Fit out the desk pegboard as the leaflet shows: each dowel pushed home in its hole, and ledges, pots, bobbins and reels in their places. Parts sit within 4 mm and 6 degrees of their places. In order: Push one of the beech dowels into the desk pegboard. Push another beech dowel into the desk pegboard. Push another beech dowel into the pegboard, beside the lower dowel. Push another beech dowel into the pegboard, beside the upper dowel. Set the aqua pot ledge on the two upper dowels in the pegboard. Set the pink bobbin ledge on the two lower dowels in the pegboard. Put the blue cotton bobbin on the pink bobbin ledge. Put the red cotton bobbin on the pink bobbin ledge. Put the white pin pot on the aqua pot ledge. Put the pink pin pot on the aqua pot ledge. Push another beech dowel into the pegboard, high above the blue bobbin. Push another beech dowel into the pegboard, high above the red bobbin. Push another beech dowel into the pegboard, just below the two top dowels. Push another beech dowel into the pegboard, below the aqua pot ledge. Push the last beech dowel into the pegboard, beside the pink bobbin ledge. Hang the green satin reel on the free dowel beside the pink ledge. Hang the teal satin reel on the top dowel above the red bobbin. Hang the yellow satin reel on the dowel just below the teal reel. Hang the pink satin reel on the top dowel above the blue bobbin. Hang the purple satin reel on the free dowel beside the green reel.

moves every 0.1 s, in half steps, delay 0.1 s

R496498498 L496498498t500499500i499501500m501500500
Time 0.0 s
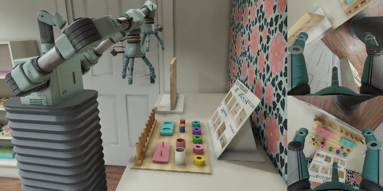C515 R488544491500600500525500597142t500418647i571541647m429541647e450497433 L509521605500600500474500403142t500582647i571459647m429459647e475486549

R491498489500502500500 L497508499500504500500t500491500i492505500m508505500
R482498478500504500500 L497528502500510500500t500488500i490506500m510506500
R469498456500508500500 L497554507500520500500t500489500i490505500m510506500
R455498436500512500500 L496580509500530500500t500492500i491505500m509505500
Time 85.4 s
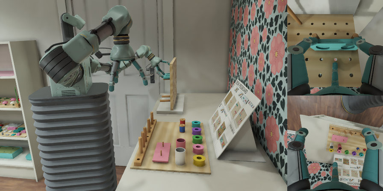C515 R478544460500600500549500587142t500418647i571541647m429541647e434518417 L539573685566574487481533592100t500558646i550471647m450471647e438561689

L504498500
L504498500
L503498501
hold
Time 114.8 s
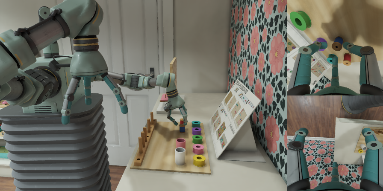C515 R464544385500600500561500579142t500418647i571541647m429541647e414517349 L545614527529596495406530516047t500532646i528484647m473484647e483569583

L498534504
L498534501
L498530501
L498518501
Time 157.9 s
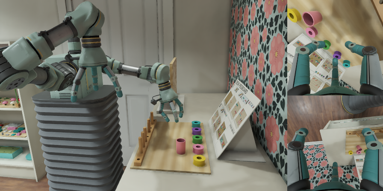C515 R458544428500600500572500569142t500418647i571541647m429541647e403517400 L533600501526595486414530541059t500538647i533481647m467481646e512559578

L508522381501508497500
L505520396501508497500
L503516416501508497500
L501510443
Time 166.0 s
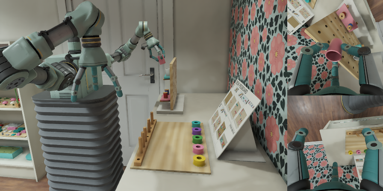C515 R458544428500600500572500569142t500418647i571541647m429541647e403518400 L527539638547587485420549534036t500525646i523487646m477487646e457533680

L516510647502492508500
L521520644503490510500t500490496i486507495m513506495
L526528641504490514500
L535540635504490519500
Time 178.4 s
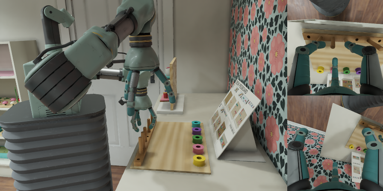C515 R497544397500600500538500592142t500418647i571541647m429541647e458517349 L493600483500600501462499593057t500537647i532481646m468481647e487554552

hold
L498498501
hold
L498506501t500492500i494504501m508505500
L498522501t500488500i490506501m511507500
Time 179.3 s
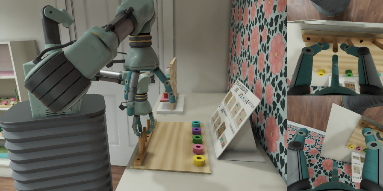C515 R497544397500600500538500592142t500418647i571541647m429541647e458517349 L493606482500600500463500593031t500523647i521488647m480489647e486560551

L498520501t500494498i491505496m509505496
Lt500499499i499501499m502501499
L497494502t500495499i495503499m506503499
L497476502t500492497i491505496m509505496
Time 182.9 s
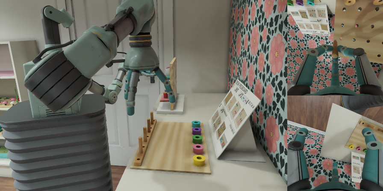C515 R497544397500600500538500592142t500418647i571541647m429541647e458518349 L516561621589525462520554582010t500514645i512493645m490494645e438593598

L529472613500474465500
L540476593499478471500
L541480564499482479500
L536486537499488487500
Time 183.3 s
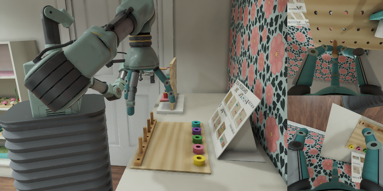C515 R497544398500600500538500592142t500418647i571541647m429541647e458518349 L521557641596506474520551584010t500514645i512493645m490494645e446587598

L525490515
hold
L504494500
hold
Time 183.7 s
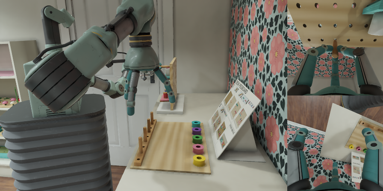C515 R497544397500600500538500592142t500418647i571541647m429541647e458518349 L526555646598500478519550584010t500514645i512493645m490494645e450583598

hold
hold
L502496499
L503496498
L506496499
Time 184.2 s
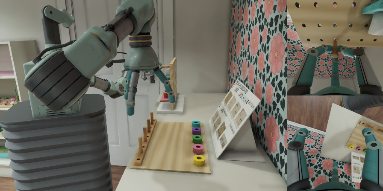C515 R497544397500600500538500592142t500418647i571541647m429541647e458518349 L526555646598500479518550585010t500514645i512493645m490494645e450583597

L506498499
L508498498
L510498497
L510496497
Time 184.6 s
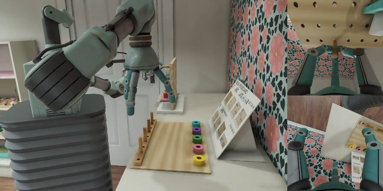C515 R497544397500600500538500592142t500418647i571541647m429541647e458518349 L528555646598500479518550585010t500514645i512493645m490494645e451582597

L510496497
hold
hold
hold
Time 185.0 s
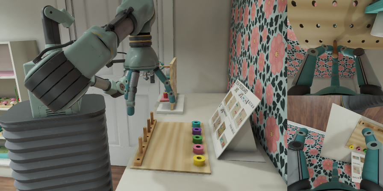C515 R497544397500600500538500592142t500418647i571541647m429541647e458518349 L530555646598500479519550585010t500514645i512493645m490494645e452582597

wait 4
L496498500
hold
hold
L501496497
L505496497501500502500
L510496497
L511496496501498502500
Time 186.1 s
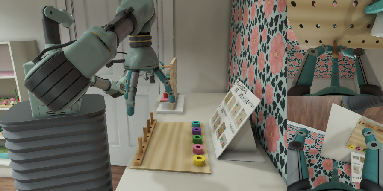C515 R497544397500600500538500592142t500418647i571541647m429541647e458518349 L530555646598500479518550585010t500514645i512493645m490494645e452582597

L511496496
L510494497501498502500t500493497m510505495
L505496497
hold
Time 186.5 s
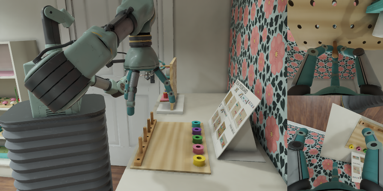C515 R497544397500600500538500592142t500418647i571541647m429541647e458518349 L532555645598501479517550585010t500514646i512493645m490494645e453581596

L499498498
hold
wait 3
L501496497
hold
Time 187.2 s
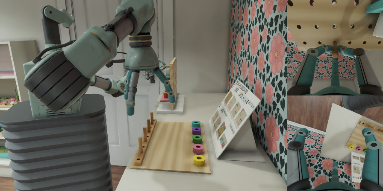C515 R496544397500600500538500592142t500418647i571541647m429541647e458518349 L533555645598502480517550585011t500514646i512493645m490494645e453581596

hold
Lt500496498i494504496m505503497
L500498500t500501500i499500500m501500500
Lt500502500i501499500m499499500
Lt500503500i502499500m498499500
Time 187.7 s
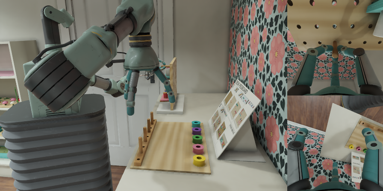C515 R496544398500600500538500592142t500418647i571541647m429541647e458518349 L533555645598502480517550585012t500515646i513493645m489494645e453581596

Lt500503500i503498500m497498500
Lt500508500i508496500m491495500
Lt500516500i515492501m484491501
L495496499t500517500i515491501m483490501
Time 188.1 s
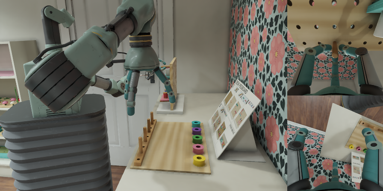C515 R497544397500600500538500592142t500418647i571541647m429541647e458518349 L533555645598502480517550585025t500522646i518490645m483490645e453581596

hold
hold
Li503499500
hold
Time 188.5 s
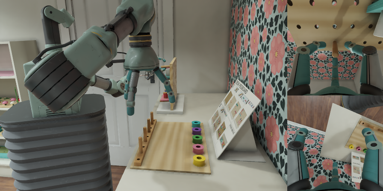C515 R497544397500600500538500592142t500418647i571541647m429541647e458518349 L533555645598502480517550585057t500537646i532482646m469482646e453581596

L493498500e505496497
L482498501
L464496503
L442496505499502503500
L422498495500504507500
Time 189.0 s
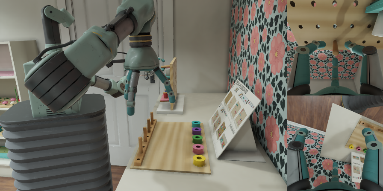C515 R497544397500600500538500592142t500418647i571541647m429541647e458518349 L530555645598502480517550585057t500537646i532482646m469482646e453581596

L408502479500510516500
L407504451499514526500e429536526
L413508422500520535500e420534530
L432510394499522540500e420528527
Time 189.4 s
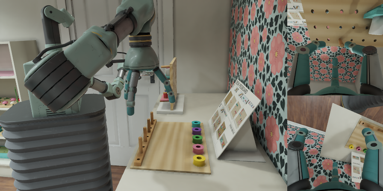C515 R496544398500600500538500592142t500418647i571541647m429541647e458518349 L516556641596511475516551584057t500537646i532482646m469482646e443587600

L452510375499522545500e423518528
L475512361496520544500e437508524
L492512355496518544500e454500521
L504514351497516542500e474492518
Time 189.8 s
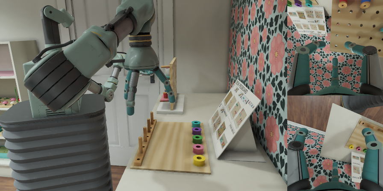C515 R496544398500600500538500592142t500418647i571541647m429541647e458518349 L508558622588533465512555583057t500537646i532482646m469482646e431591604

L512512350498512539500e490484515
L517512350497510537500e504478514
L520512350497506534500e519472512
L521512349497504534500e532464511
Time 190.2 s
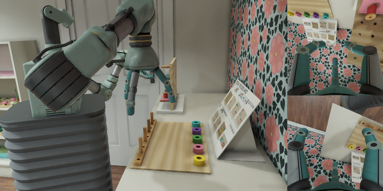C515 R497544397500600500538500592142t500418647i571541647m429541647e458518349 L510561598576551460504558582057t500537646i532482646m469482646e427589607

L520512350499502533500e545462505
L518512351499502533500e557456501
L515514351501500532500e569454494
L511516351501498532500e575448490
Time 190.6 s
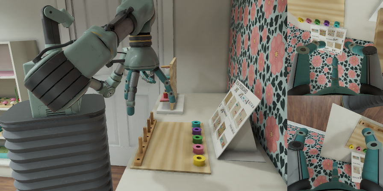C515 R497544397500600500538500592142t500418647i571541647m429541647e458518349 L513564573564565459494558581057t500537646i532482646m469482646e433583608

L506516351503496533500e585446482
L500516353505496532500e594442469
L494518354505494532500e597440460
L488520353508492533500e601438451
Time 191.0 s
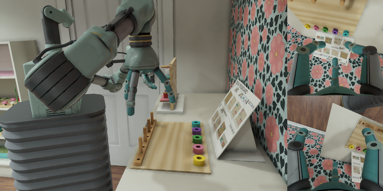C515 R497544397500600500538500592142t500418647i571541647m429541647e458518349 L513568549552577462482553583057t500537646i532482646m469482646e446574606

L482524354508490533500e603432438
L474526357511490533500e602428429
L468528358513490534500e600428419
L463532361516490535500e598428406
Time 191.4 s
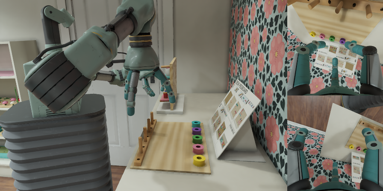C515 R497544397500600500538500592142t500418647i571541647m429541647e458518349 L510572525538587469468544584057t500537646i532482646m469482646e462564597

L459536362518490534500e594430392
L454540366521488534500e587434380
L451544368522488533500e578442369
L450548371525488534500e568452354
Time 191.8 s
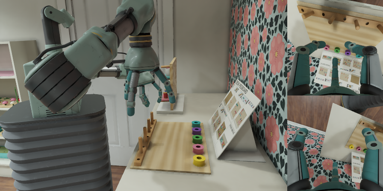C515 R497544397500600500538500592142t500418647i571541647m429541647e458518349 L503579503522596481456527586057t500537646i532482646m468482646e478551580

L451556373525488534500
L453564379523490530500
L456574384516490523500
L461574400511490514500e515540381
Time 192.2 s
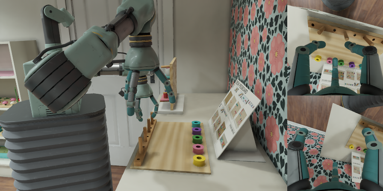C515 R497544397500600500538500592142t500418647i571541647m429541647e458517349 L496587485507600495448508585057t500537646i532482646m468482646e487544556

L469568418505492509500
L479550445502494503500
L489528469
hold
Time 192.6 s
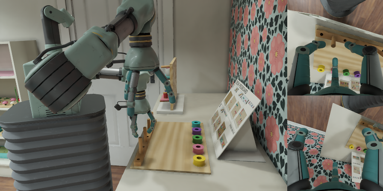C515 R497544397500600500538500592142t500418647i571541647m429541647e458517349 L490600469499600500443499582057t500537646i532482646m468482646e489550540

hold
L497498502
hold
L497500502t500497500i497501500m503502500
L497514502t500489500i490505500m510506500
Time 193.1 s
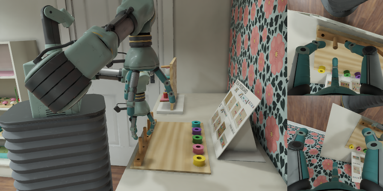C515 R497544397500600500538500592142t500418647i571541647m429541647e458517349 L490601469500600500443500582057t500537646i532482646m469482646e489552538

L497530502i490505500
L497544502t500489500i490506500m510506500
L498548501t500489500i490506500m510506500
L498540501t500489500i490506500m510506500
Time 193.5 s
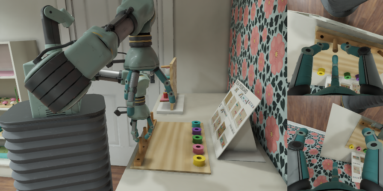C515 R497544397500600500538500592142t500418647i571541647m429541647e458517349 L490606469500600500443500582032t500524646i521488646m479488647e488555538

L497526502t500499500i497501499m503502499e492536498
L497512502t500496498i493504496m508504496e495522499
L497502502t500501500i499500500m501500500
L499486503t500495499i495503499m505503499
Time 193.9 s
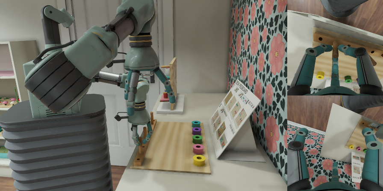C515 R497544397500600500538500592142t500418647i571541647m429541647e458517349 L490610469499600500443500582015t500517645i513492645m488493645e487561538

L499468505t500493497i491505496m508505496
L503444517499498498500t500490496i488507494m512507494
L510426532499494498500
L523418558497490495500e506438560
